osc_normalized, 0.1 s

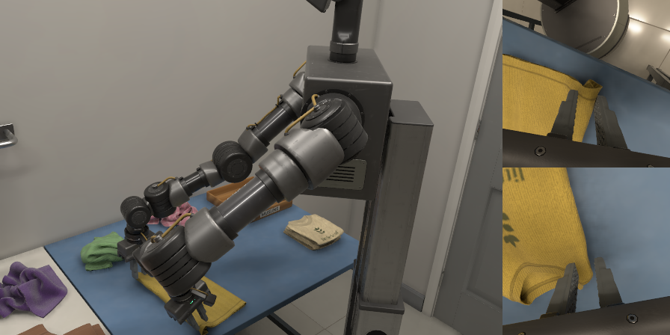R 577 -12 843, 0 0 -100, 60 80 0, 22. L 356 162 841, -25 -27 -93, 54 76 -37, 22. Base. Camera 135 1158 1755, 9 -91 -41, -99 -12 4

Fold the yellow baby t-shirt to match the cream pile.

[-0.008, 0.005, 0.031, 0.008, -0.012, 0.012, 0.61, 0.017, 0.006, 0.028, 0.028, -0.033, 0.001, 0.60, 0.000, 0.000, 0.000]
